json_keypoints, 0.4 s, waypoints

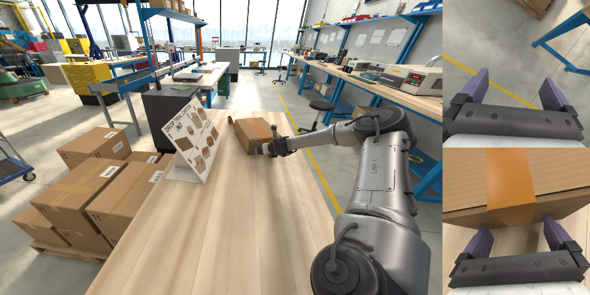R 271 -834 47, 46 -62 -63, -81 -59 0, 94. L 562 298 138, 27 -32 -91, -77 -64 0, 94. Base. Head -66 34. Camera 196 -81 545, 34 -76 -56, -91 -41 0
{"right": {"points": [216.6, -758.8, 122.8, 317.2, -800.1, 46.5, 225.5, -867.3, 46.7]}, "left": {"points": [529.7, 336.6, 247.2, 518.4, 261.6, 138.1, 605.8, 334.7, 138.3]}, "base": [0.0, 0.0, 0.000], "head": [-1.153, 0.594]}

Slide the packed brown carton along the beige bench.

{"right": {"points": [239.3, -800.1, 122.0, 340.1, -841.7, 46.3, 248.5, -909.1, 46.7]}, "left": {"points": [530.1, 336.1, 247.5, 518.8, 261.0, 138.5, 606.2, 334.1, 138.7]}, "base": [-0.2, 0.1, 0.000], "head": [-1.150, 0.595]}
